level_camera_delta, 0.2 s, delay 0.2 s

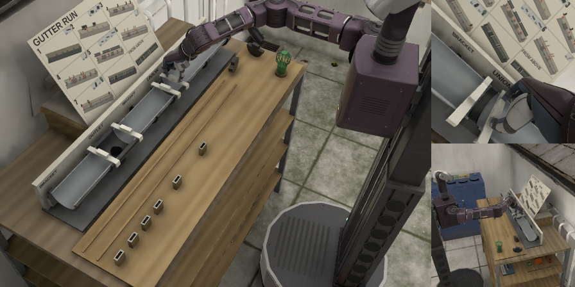R -123 1003 1170, 1 100 0, -88 1 48, 25, tips 12 14 104, 12 64 105, 6 38 53, -9 36 47, -18 35 42. Base. Camera 1116, 1 75 66, 100 -2 0

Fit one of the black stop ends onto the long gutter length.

R509455507500501500509t500494500i500507500m500500505r500499505l500499503 B500500500
